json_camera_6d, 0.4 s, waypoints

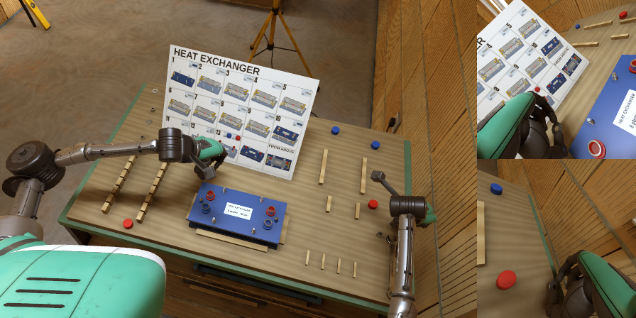R 444 168 971, -3 59 80, 86 -39 32, 7, tips 17 31 107, 18 61 109, 6 44 65, -9 41 57, -21 40 52. L -72 32 967, -3 59 81, -67 59 -45, 7, tips 18 -31 107, 18 -62 108, 6 -43 65, -10 -40 58, -21 -39 53. Base. Camera 907, 4 -59 -81
{"right": {"position": [0.444, 0.168, 0.971], "rotation": [-0.504, -0.704, 0.501, 0.863, -0.389, 0.321], "gripper": 0.007, "thumb": [0.017, 0.031, 0.107], "index": [0.018, 0.061, 0.109], "middle": [0.006, 0.044, 0.065], "ring": [-0.009, 0.041, 0.057], "little": [-0.021, 0.040, 0.052]}, "left": {"position": [-0.072, 0.032, 0.967], "rotation": [0.743, 0.553, -0.378, -0.669, 0.588, -0.454], "gripper": 0.007, "thumb": [0.018, -0.031, 0.107], "index": [0.018, -0.062, 0.108], "middle": [0.006, -0.043, 0.065], "ring": [-0.010, -0.040, 0.058], "little": [-0.021, -0.039, 0.053]}, "base": [0.000, 0.000, 0.000]}

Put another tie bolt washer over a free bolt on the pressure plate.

{"right": {"position": [0.444, 0.169, 0.971], "rotation": [-0.504, -0.704, 0.500, 0.863, -0.389, 0.321], "gripper": 0.000, "thumb": [0.018, 0.036, 0.104], "index": [0.019, 0.054, 0.105], "middle": [0.006, 0.045, 0.063], "ring": [-0.010, 0.042, 0.056], "little": [-0.021, 0.042, 0.051]}, "left": {"position": [-0.005, 0.095, 0.902], "rotation": [0.816, 0.483, -0.319, -0.577, 0.647, -0.498], "gripper": 0.000, "thumb": [0.017, -0.035, 0.104], "index": [0.019, -0.055, 0.105], "middle": [0.006, -0.044, 0.063], "ring": [-0.010, -0.041, 0.057], "little": [-0.021, -0.041, 0.051]}, "base": [0.000, 0.000, 0.000]}
